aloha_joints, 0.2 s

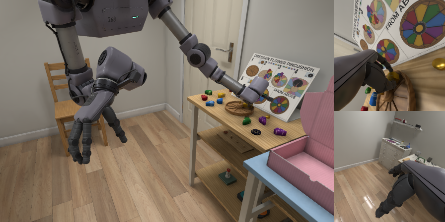R joints -11 -8 130 -51 -93 81, 340 -370 254, 34 -12 -93, -6 -99 10, 96, tips 15 -12 123, 26 105 124, 5 106 125, -16 106 122, -40 102 103. L joints 34 12 27 -44 -79 95, 466 539 51, -33 22 -92, 1 -97 -24, 13, tips 15 -27 124, 22 -66 126, 5 -45 63, -12 -43 56, -28 -41 51. Torso joints 741. Base. Camera 706 -634 566, -51 73 -45, 83 56 -1
[0.585, 0.205, 0.463, -0.762, -1.381, 1.652, 0.14, 0.015, -0.027, 0.124, 0.022, -0.066, 0.126, 0.005, -0.045, 0.063, -0.012, -0.043, 0.056, -0.028, -0.041, 0.051, -0.191, -0.140, 2.265, -0.882, -1.628, 1.416, 1.00, 0.015, -0.012, 0.123, 0.026, 0.105, 0.124, 0.005, 0.106, 0.125, -0.016, 0.106, 0.122, -0.040, 0.102, 0.103, 0.741, 0.000, 0.000, 0.000]

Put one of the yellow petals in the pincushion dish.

[0.619, 0.203, 0.370, -0.779, -1.334, 1.695, 0.00, 0.016, -0.033, 0.123, 0.022, -0.060, 0.124, 0.005, -0.045, 0.062, -0.012, -0.043, 0.056, -0.028, -0.041, 0.051, -0.191, -0.139, 2.265, -0.882, -1.629, 1.416, 1.00, 0.015, -0.012, 0.123, 0.026, 0.105, 0.124, 0.005, 0.106, 0.125, -0.016, 0.106, 0.122, -0.040, 0.102, 0.103, 0.741, 0.000, 0.000, 0.000]
